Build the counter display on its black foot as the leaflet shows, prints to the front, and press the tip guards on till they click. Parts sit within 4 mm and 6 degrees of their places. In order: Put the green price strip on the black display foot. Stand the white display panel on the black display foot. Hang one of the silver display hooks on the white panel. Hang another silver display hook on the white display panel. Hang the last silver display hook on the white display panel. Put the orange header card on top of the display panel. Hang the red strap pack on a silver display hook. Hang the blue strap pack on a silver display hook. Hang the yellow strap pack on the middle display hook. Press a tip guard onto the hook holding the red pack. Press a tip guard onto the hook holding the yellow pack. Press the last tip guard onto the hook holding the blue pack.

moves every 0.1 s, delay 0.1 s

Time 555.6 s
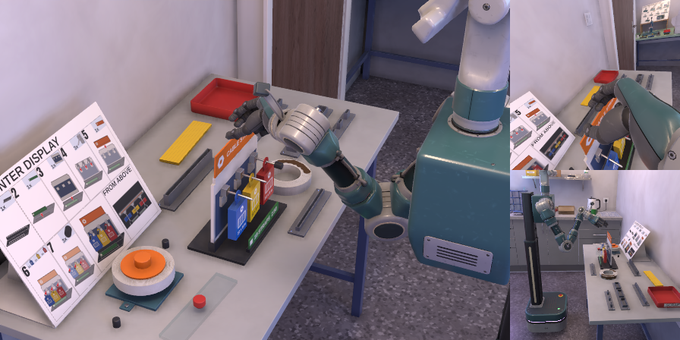C534 R488707593425560529524483596030t515525625i524569626m506570626r490541566l478539559e568747575

R477497520500495486500
R473502518499494483500e477480515
R472509512499493482500e479482513
R472518505500493482500
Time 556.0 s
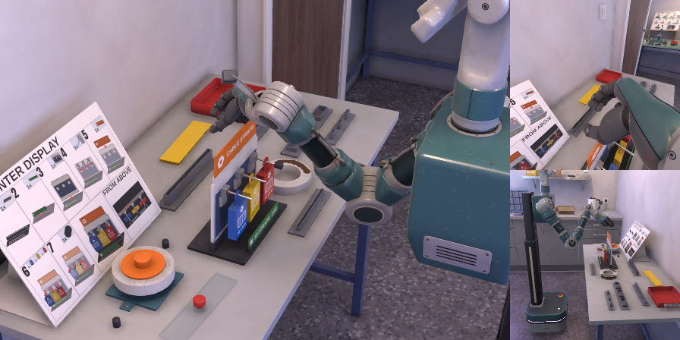C534 R478708601438575523512480597030t515525625i524569626m506570626r490541566l478539559e559741580

R473526498500493482500
R472531494500493482500
R472531494500493482500
R472531494500493482500
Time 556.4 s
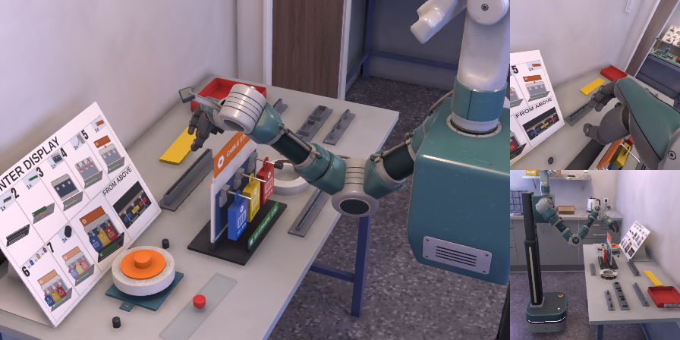C534 R467720601459590517496479598030t515525625i524569626m506570626r490541566l478539559e552736581

R473532494499493482500
R475535493499493482500
R478538492500493482500e483488493
R482543489500493482500e485490492
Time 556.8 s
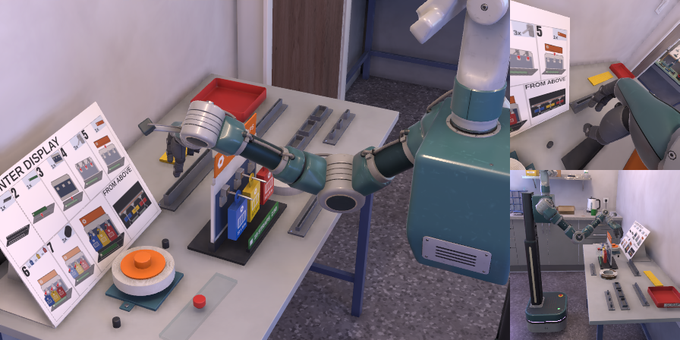C534 R456736598484598513481484597030t515525625i524569626m506570626r490541566l478539559e544731578

R486547488500494482500
R489550487499494483500
R490549488500494484500
R492545490500495487500
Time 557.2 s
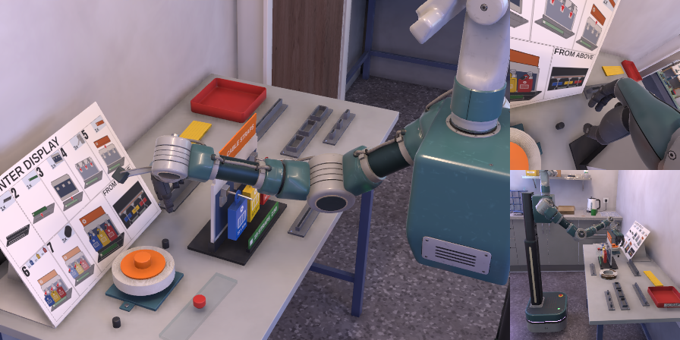C534 R451757594509599512469491595030t515525625i524569626m506570626r490541566l478539559e538728572

R495539492500496491500e489491490
R498528496e494493498
R500516499500499499500e498496501
R501507499e499498500
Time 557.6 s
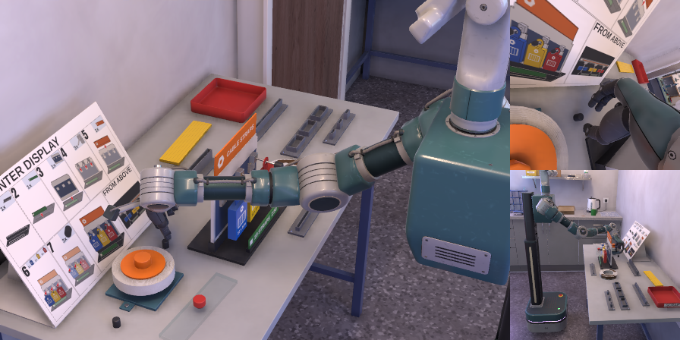C534 R449771591520597513463495593030t515525625i524569626m506570626r490541566l478539559e533724568

R501502499
hold
hold
R501502499t500504500i500496500m500496500
R500506499t500506500i500494500m500494500
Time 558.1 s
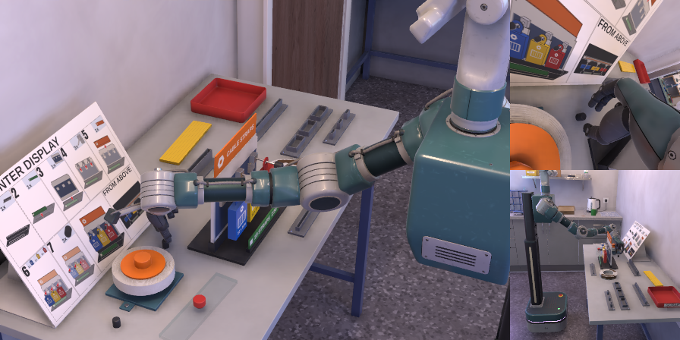C534 R449773591520597513463495593030t515525625i524569626m506570626r490541566l478539559e533724568

R500510498t500506500i500494500m500494500e498497499
R499513498t500505500i499493500m500494500e497495501
R500512499t500505500i499493500m500494500e497495502
R500508499500500501500t500505500i500493500m500494500e498496501
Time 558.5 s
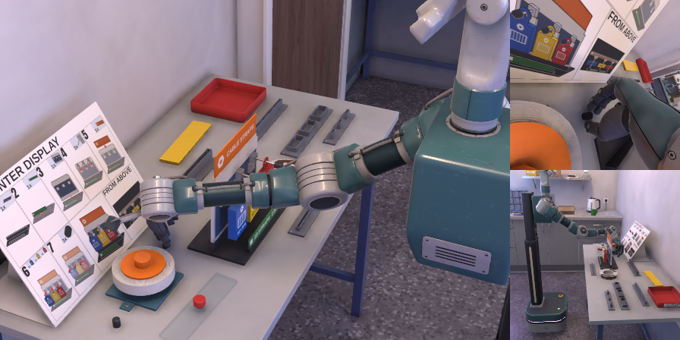C534 R449778591520597513463495593015t515532625i524560626m506562626r490541566l478539559e533724568

R501504499t500505499i500493499m500494499e498497501
R501502499t500500499i500493499m500499499e498496501
Rt500507498i499497499m500496498r500500499e498497500
Rt501513496i499496498m500494497r500500497l501501498
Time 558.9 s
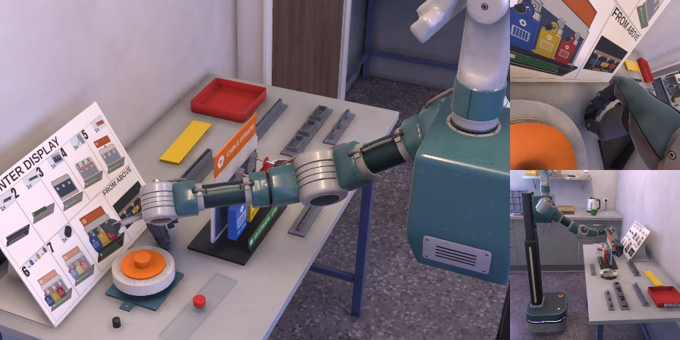C534 R449779591519597513463495593009t515532625i524554626m506559626r490541566l478539559e532722569

Rt502518495i498495498m500492497
Rt502516495i498494498r500500497l501501497
R501500499r500500497
R501499499i499494497r500500497l500500498
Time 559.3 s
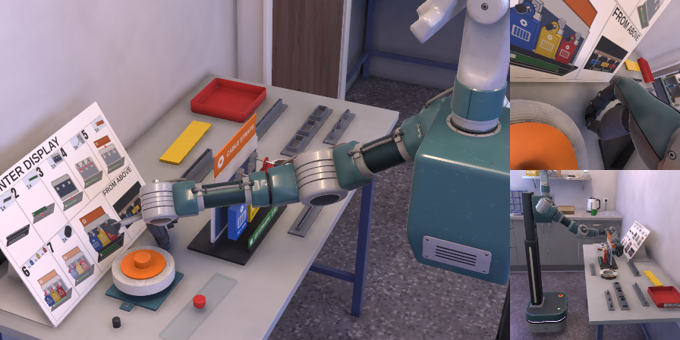C534 R449779591519597513463495593007t515535624i523555626m507559626r490541563l479540557e532722569

R502495499r500500497l500500498
R502491499
R501489499m499491496r500500497l500501498
R500490498
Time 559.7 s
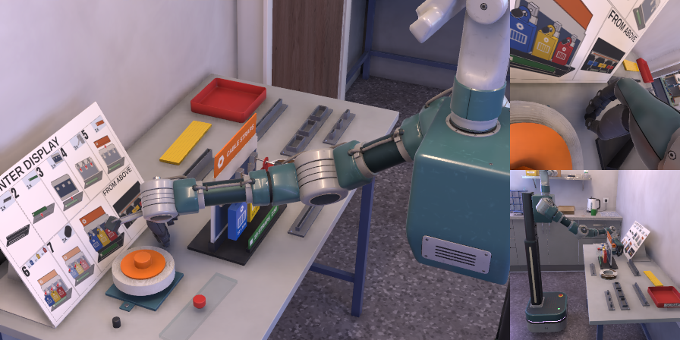C534 R449777591519597513463495593007t515535624i524555625m507559626r490541560l479540554e533722570

R500494499r500501497l500501498
R501497499
hold
Rr499501499l500501499
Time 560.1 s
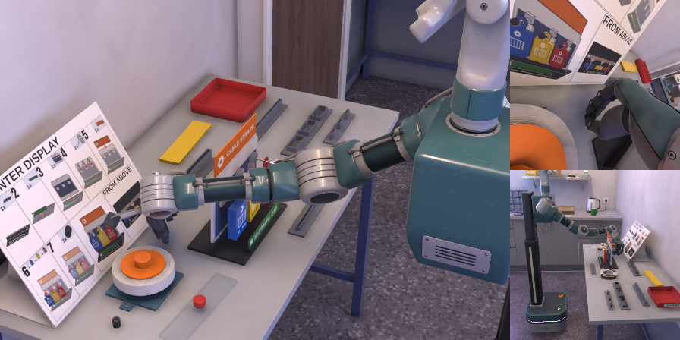C534 R449775591519597513463495593007t515535624i524555625m507559626r490541557l478541552e533722571

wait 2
R502494495501501502500
R503486491501502505500
R505475486501504510500
R507465481501506514500
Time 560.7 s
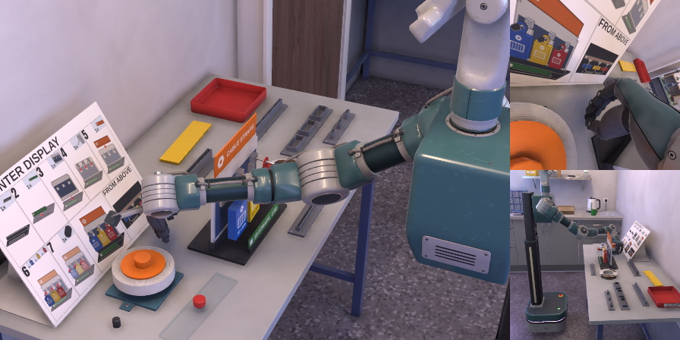C534 R449773590516598513464493593007t515535624i524555625m507559626r490542556l478542551e534724571

R509460477501506517500
R509458476501506517500e509508505
R509458476500507517500e505505502
R510459476500507517500e504505498
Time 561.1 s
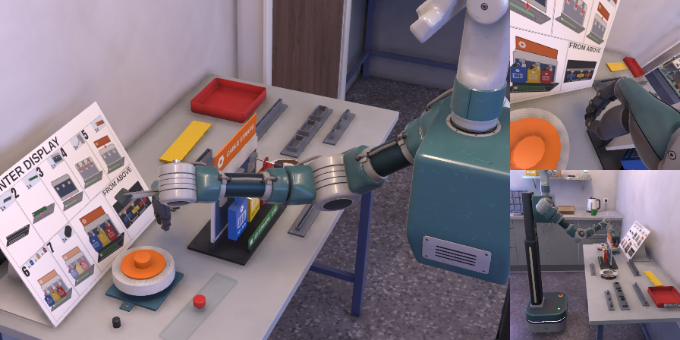C534 R452757581494599514475485596007t515535624i524555625m507559626r490542556l478542551e540729574

R516463477501507518500e507508498
R524467479501507518500
R533474482501507517500
R539479484501507517500e527528485
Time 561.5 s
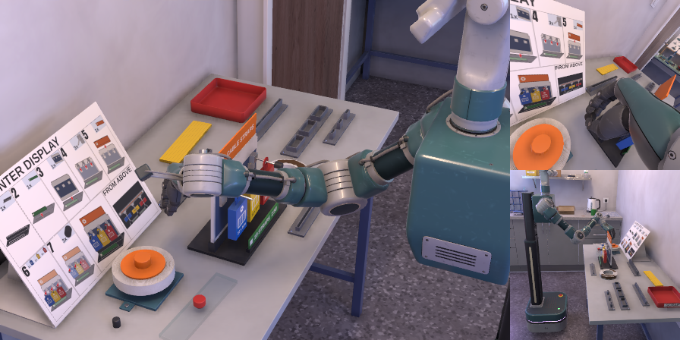C534 R458740572470594516490480597007t515535624i524555625m507559626r490542556l478542551e544732574

R544483486501507517500e533535473
R546484486501507518500e535533471
R545484486501508518500e534526475
R544484487501508517500e534521478
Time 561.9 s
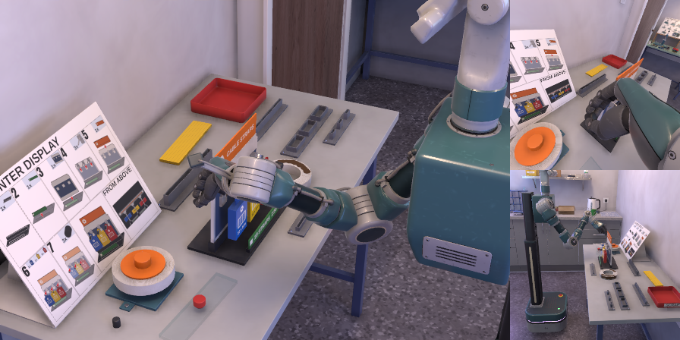C534 R475731567448583521505479598007t515535624i524555625m507559626r490542556l478542551e557745566

R543487489501507517500e537520476
R541491493502507518500e543520475
R537501506502508518500e552518484
R532512519502508518500
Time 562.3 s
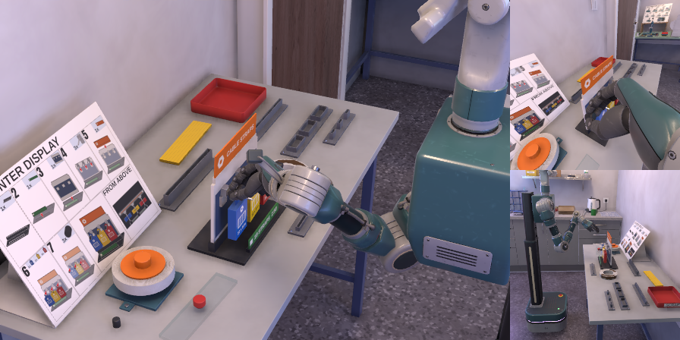C534 R493725563431567528521481596007t516535624i524555625m507559626r490542556l478542551e573754556

R528522530501507518500
R525527536501506518500
R524529539501507518500e559492530
R524529538501507518500e553488528
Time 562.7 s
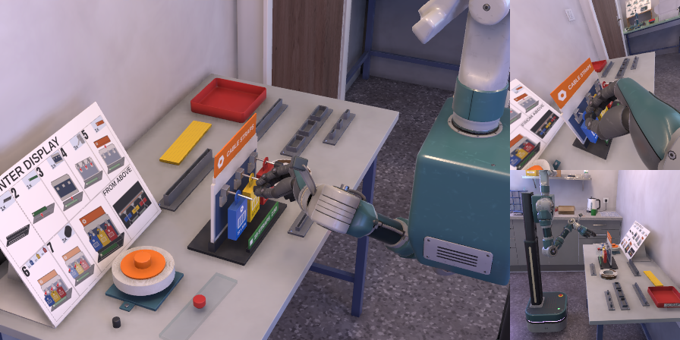C534 R504732575419547536535488593007t516535624i524555625m507558626r490542556l478542551e599757562

R522528537501507517500e545486522
R519526535501507516500e535487517
R510520530501505512500
R501513523500503508500
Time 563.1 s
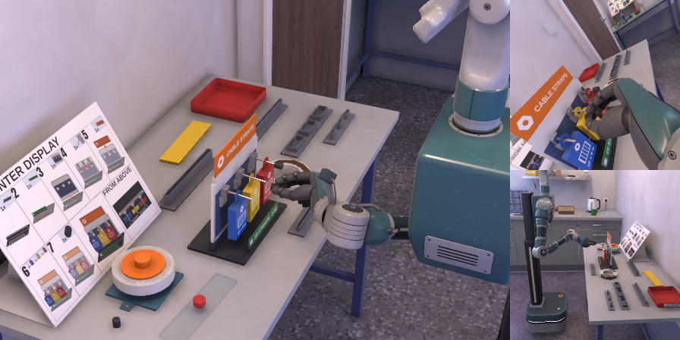C534 R513744592414525545546497589007t516535624i524555625m507558626r490542556l478542551e618751572

R494505514500502504500
R493500506
R495499501
hold
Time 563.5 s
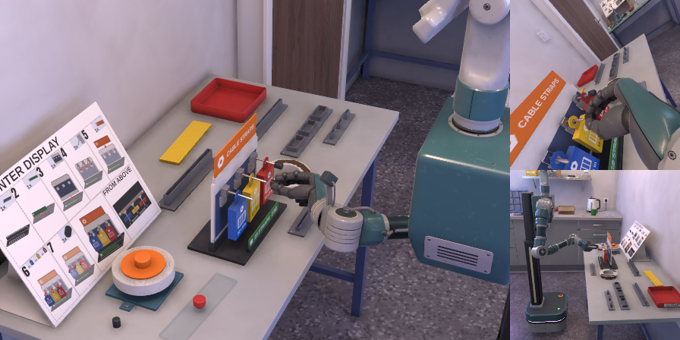C534 R512747600414518548549500587007t516535624i524555625m507558626r490542556l478542551e619751574

hold
hold
R499500499500500501500
R498500499500499501500
R497500500500498501500
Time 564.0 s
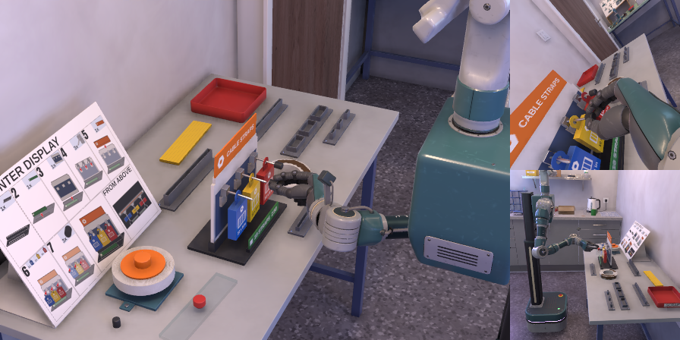C534 R512747600414518548549500587007t516535624i524555625m507558626r490542556l478542551e618751574

R497500501500498501500
R496499502
R494499502
R494498501t502515495i498495498m499490495r500501500
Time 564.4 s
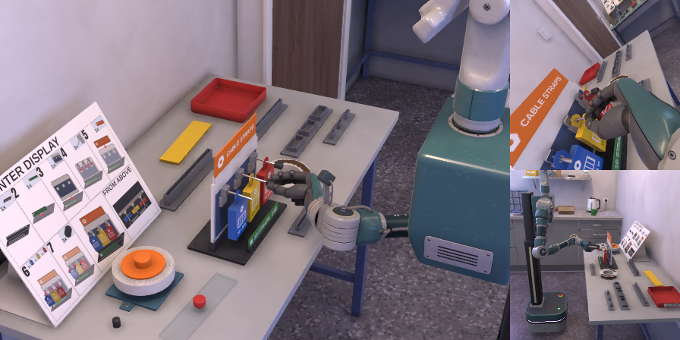C534 R510747601413517546547501588007t516535624i524555625m507558626r490542556l478542551e618750575

R494497501500500499500
R495496501499500497500
R495496502498500496500
R495495501498500496500
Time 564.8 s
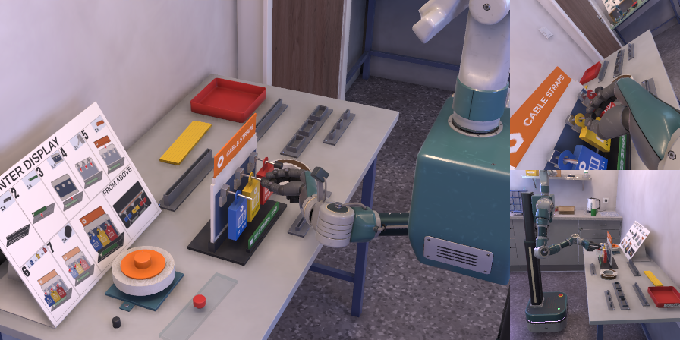C534 R507746602413519546547501588007t517535624i523555625m506558625r490543556l478542551e615751575

R495496501499500497500
R496497501499500498500e495499505
R498499500499500498500t499515495m500492496
R499499499500500499500
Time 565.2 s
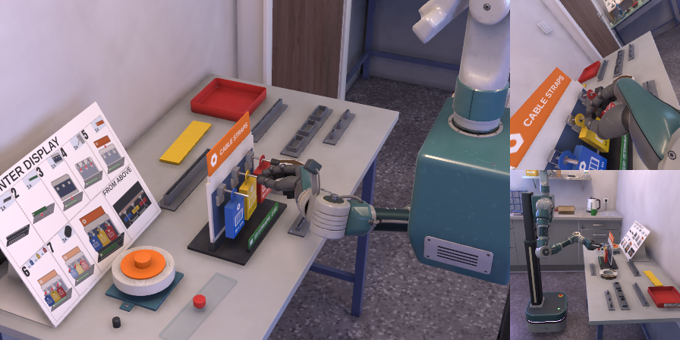C534 R505745603414524545547501588007t517535624i523555625m506557625r490543556l478542551e612751576

R500500499
R502501498501500502500
R504503497502500503500
R506504496502500504500
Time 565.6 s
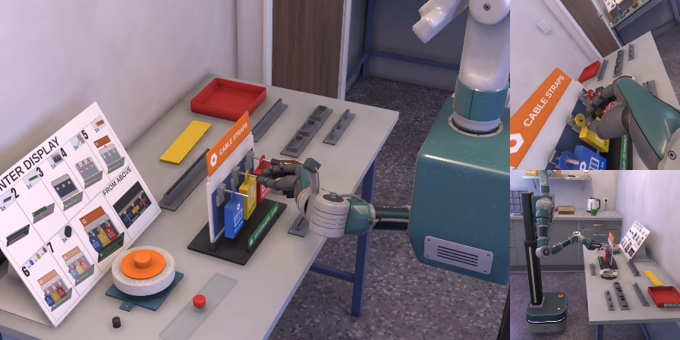C534 R505745603414525545547500588007t517535624i523555625m506558625r490543556l478542551e612751576

R506504496502500504500
R506503497502500503500
R505502497502500503500
R503501498
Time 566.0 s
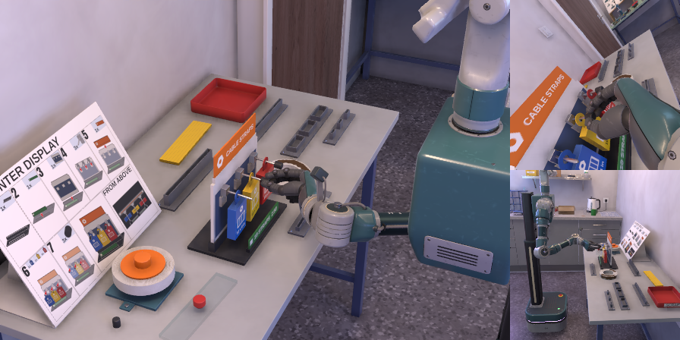C534 R508747601413518546547500589007t517535624i523555625m506558625r490543556l478542551e615751575

R503500498
Rt498514495i499494498
hold
hold
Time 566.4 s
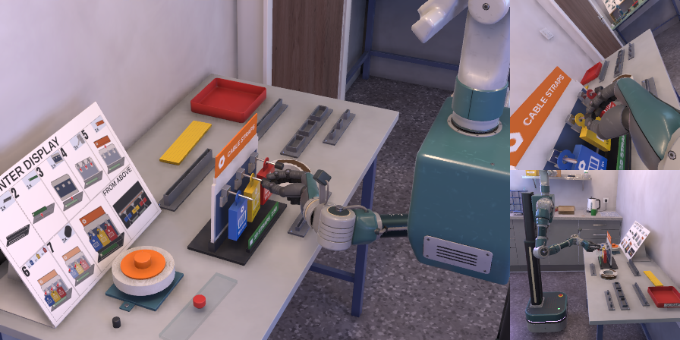C534 R508747601413516546546500589007t516535624i524555625m506558625r490543556l478542551e616751575

Rt499507498i499497499m500496498
Rt501500500i499500500m500499500
Rt500499500i500501500m500501500
Rt500499500i500502500m500501500
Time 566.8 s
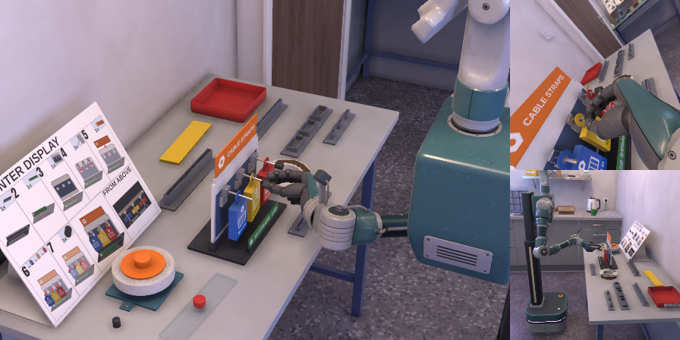C534 R508747601413516546546500589009t517533625i523556626m506559626r490543556l478542551e616751575

Rt500498500i500502500m500502500
Rt500498500i500503500m500503500
Rt500496500i500504500m500504500
Rt499498500i500505500r500498504l500500502
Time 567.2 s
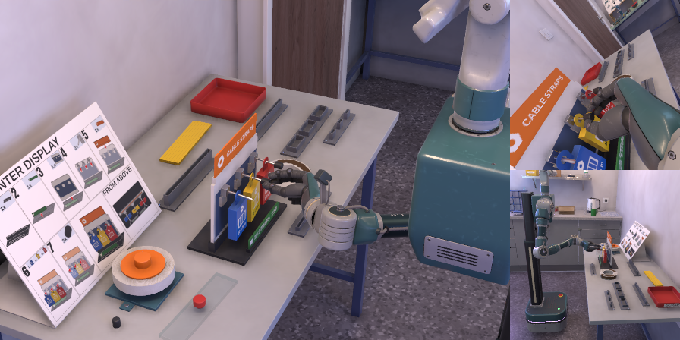C534 R509747601413516546547500588015t516531625i524559626m506562626r490543556l478542551e617751575

Rr500499504l501498505
Rr500497504l500499503
Rr500499505l501498505
Rr500499505
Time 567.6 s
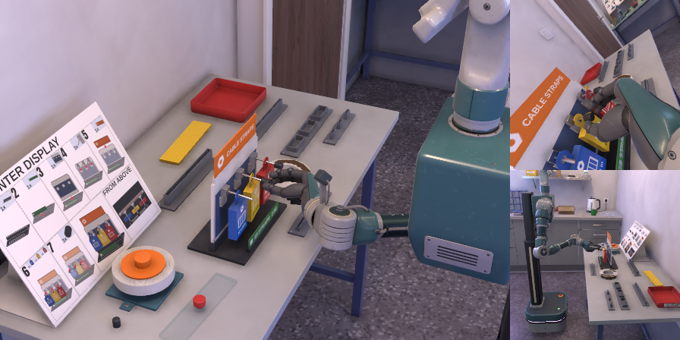C534 R509747601413516546547500588020t516529625i524563626m506564626r490540561l478541555e617751575

Rr500501503
Rr500500502l500500502
hold
R502499498t499495500i500505500m500505500r500500501
R505499496i500506500
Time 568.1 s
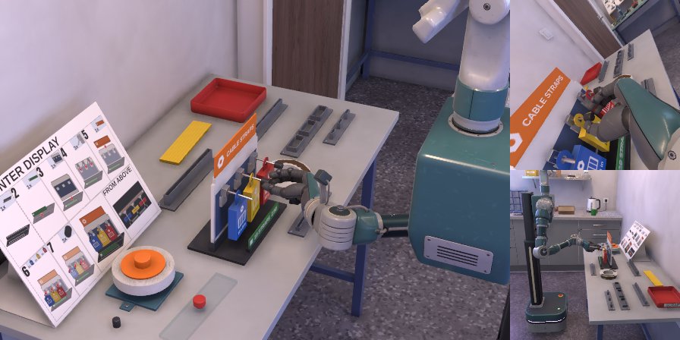C534 R509747601413516546547500588020t516529625i524564626m506564626r490540566l479539559e617751575

R511497492500500499500
R516495486501498498500
R514492477503496496500e514496501
R506490468505493494500e507498500
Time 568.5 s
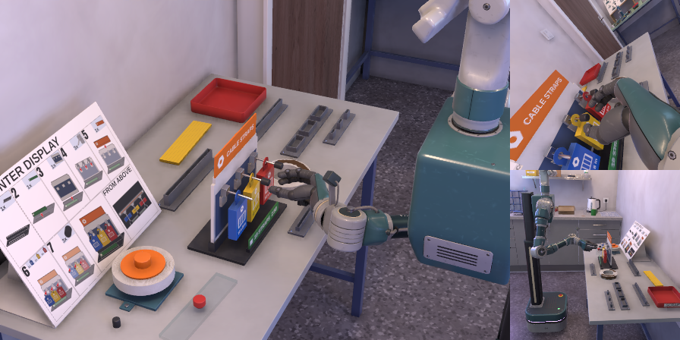C534 R514746597412518544545499589030t515525625i524569626m506569626r490540566l478539560e620750574

R497488462507491491500e499501497
R491487458508489489500e493504494
R488487456508488488500e488506493
R487488456509488488500e486507492
